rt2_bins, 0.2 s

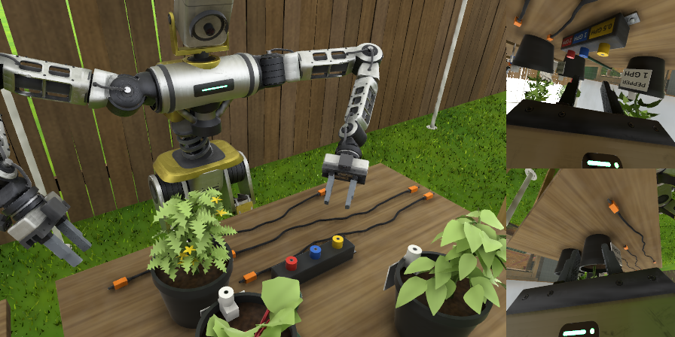R 338 -421 160, 37 45 -81, -87 46 -14, 40. L 456 156 141, 55 -69 -47, 78 63 -2, 40. Base. Camera 982 -401 668, -74 44 -51, 52 86 -1

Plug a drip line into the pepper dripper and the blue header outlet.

0 123 120 108 150 121 71 162 127 138 110 112 154 183 163 128 128 128
